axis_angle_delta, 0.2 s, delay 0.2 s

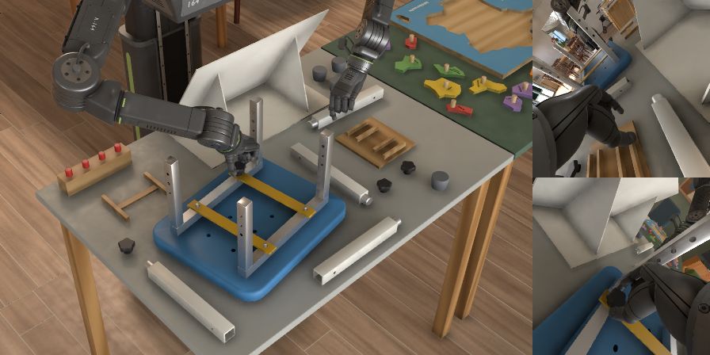R 410 -179 79, 0 0 -100, -26 96 0, 17, tips 11 20 105, 16 60 105, 5 38 59, -9 35 52, -18 34 47. L 414 158 70, 1 0 -100, -15 99 0, 23, tips 13 -15 105, 13 -64 105, 5 -36 62, -8 -34 55, -18 -33 50. Base. Camera 1412 -1037 1203, -55 52 -66, 68 73 1

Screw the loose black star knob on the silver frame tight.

right position: 0.0 -0.1 0.0; rotation: -0.58 -0.41 -0.71 0.1; gripper: 2.4; thumb: 0.4 -0.6 0.0; index: -0.5 0.5 0.0; middle: 0.0 0.0 0.0; ring: 0.0 0.0 0.0; little: 0.0 0.0 0.0
left position: 0.0 0.0 0.0; rotation: 0.98 0.18 -0.01 0.1; gripper: 2.3; thumb: 0.0 0.0 0.0; index: 0.0 0.0 0.0; middle: 0.0 0.0 0.0; ring: 0.0 0.0 0.0; little: 0.0 0.0 -0.1
base: 0.0 0.0 0.0
